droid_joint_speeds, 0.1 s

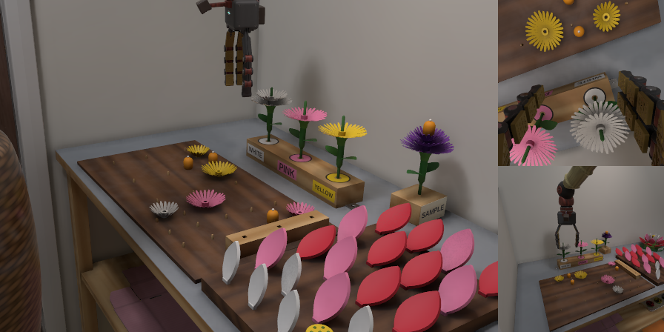R joints -1 42 21 63 0 54 38, 768 9 190, 1 0 -100, 61 79 0, 88. Torso joints 267. Camera -208 -734 489, 75 55 -37, 60 -80 3

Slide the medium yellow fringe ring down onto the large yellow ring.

[0.00, -0.25, 0.22, 0.36, 0.02, -0.36, 0.70, 0.33, 0.000]
